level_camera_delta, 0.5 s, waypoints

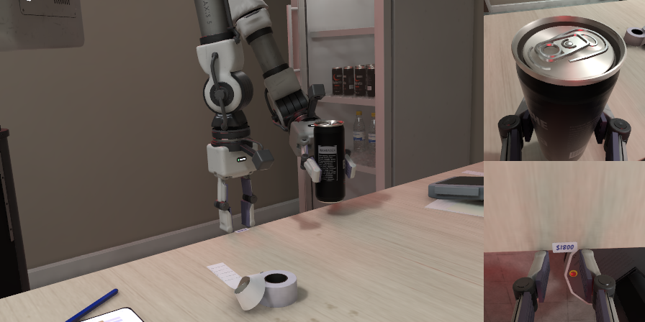R -26 296 887, 0 100 0, -83 0 -56, 31. L 143 227 916, 21 38 -90, -97 0 -23, 50. Camera 311, -1 21 98, 100 6 0

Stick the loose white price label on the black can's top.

R501502498500500500499 L500500500500500500492
